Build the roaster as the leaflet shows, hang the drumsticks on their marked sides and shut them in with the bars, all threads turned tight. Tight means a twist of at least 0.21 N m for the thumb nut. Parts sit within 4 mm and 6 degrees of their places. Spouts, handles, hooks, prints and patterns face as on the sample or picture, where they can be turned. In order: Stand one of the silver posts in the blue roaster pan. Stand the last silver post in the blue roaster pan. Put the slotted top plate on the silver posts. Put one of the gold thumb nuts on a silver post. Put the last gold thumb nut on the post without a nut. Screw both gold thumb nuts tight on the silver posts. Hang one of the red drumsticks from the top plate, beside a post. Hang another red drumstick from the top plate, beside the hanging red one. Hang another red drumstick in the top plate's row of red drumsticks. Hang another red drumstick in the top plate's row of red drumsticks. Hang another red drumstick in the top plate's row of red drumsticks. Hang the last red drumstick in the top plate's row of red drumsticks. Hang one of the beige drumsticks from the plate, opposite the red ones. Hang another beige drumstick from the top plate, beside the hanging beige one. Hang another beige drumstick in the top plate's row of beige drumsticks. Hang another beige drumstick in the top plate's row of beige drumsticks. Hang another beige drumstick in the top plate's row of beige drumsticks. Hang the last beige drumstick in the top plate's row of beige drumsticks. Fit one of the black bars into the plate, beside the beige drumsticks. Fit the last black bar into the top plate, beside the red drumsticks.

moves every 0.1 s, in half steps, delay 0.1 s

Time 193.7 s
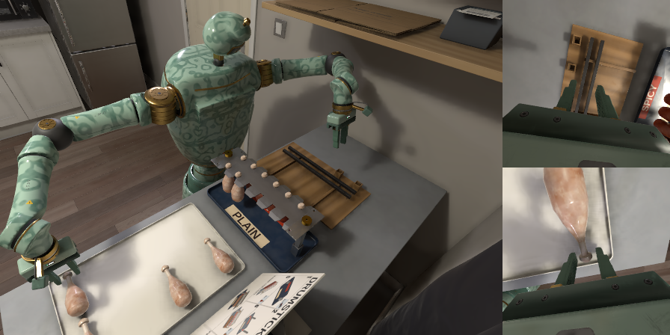C543 R381686328499600500424499435036e367613397 L593644439518597481424501435036e595598521

hold
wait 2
R500498502500500500464
hold
hold
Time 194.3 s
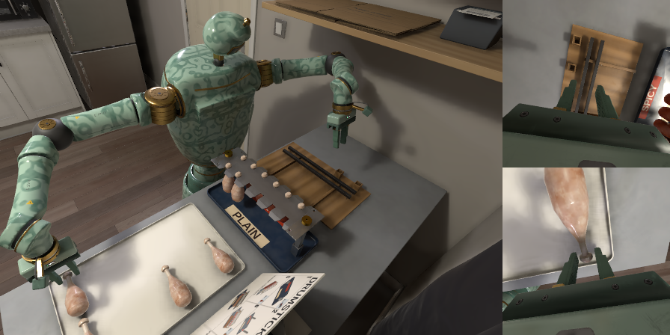C543 R381685328499600500424499435020e367613397 L593644439518597481424501435036e595598521

hold
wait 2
R501486496498500500507
R505470491
R514444486500500500500
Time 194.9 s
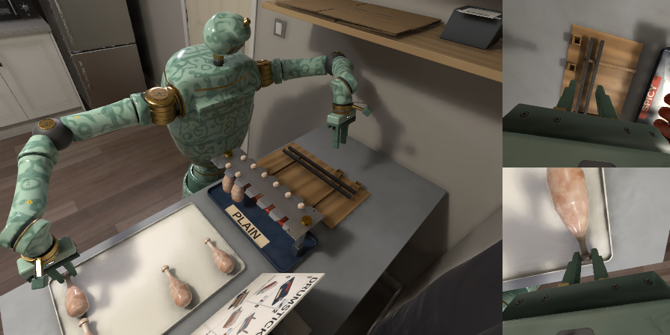C543 R382681327499600499424499435021e367613397 L593644439518597481424501435036e595598521

R521420477
R528410468500500500507
R533408463
R533406465
